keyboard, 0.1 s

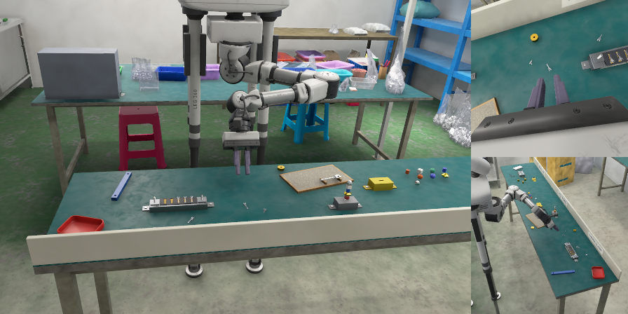R 44 561 1039, 9 78 -62, -99 0 -14, 19. Base. Camera 1502, 2 44 90, 100 -4 0

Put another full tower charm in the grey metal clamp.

> d1 f5 s4 q1
